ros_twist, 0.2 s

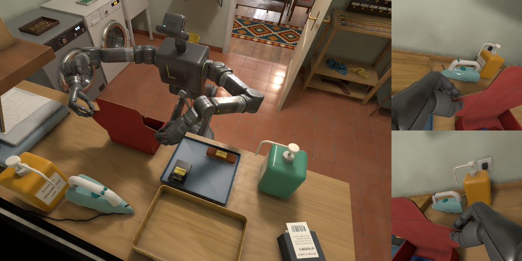R 635 -183 196, 6 80 -60, 100 -7 1, 0, tips 15 37 125, 21 51 126, 4 52 125, -13 51 123, -28 51 109. L 633 145 192, 7 -79 -60, -100 -10 1, 1, tips 15 -37 125, 21 -52 126, 4 -53 126, -12 -54 122, -28 -53 109. Base. Camera 1096 470 897, -60 -21 -77, -36 93 3

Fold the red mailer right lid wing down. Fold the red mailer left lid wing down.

right_twist: {linear: {x: 0.000, y: 0.000, z: 0.000}, angular: {x: 0.00, y: 0.00, z: 0.00}}
right_gripper: {position: 0.000}
right_thumb: {thumb_x: 0.005, thumb_y: 0.038, thumb_z: -0.011}
right_index: {index_x: -0.005, index_y: -0.014, index_z: -0.001}
right_middle: {middle_x: 0.000, middle_y: 0.000, middle_z: 0.000}
right_ring: {ring_x: -0.001, ring_y: -0.011, ring_z: 0.002}
right_little: {little_x: 0.000, little_y: 0.000, little_z: 0.000}
left_twist: {linear: {x: 0.000, y: 0.000, z: 0.000}, angular: {x: 0.00, y: 0.00, z: 0.00}}
left_gripper: {position: 0.000}
left_thumb: {thumb_x: 0.004, thumb_y: -0.050, thumb_z: -0.022}
left_index: {index_x: -0.005, index_y: 0.022, index_z: -0.010}
left_middle: {middle_x: -0.004, middle_y: 0.011, middle_z: -0.008}
left_ring: {ring_x: 0.000, ring_y: 0.008, ring_z: 0.000}
left_little: {little_x: 0.000, little_y: 0.000, little_z: 0.000}
cmd_vel: {linear: {x: 0.000, y: 0.000}, angular: {z: 0.00}}
